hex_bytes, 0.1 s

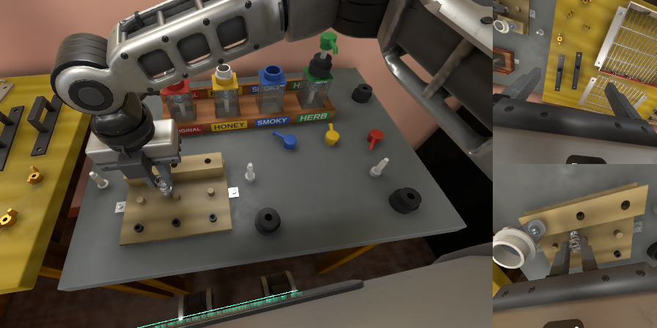R -154 348 201, 0 100 0, 99 0 14, 19. L -439 103 220, 0 100 0, -98 0 -20, 110. Base. Head -11 56. Camera 1209, 0 83 56, 100 0 0

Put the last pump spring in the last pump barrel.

800800800800800800E2E800800800800800800000800800800800800
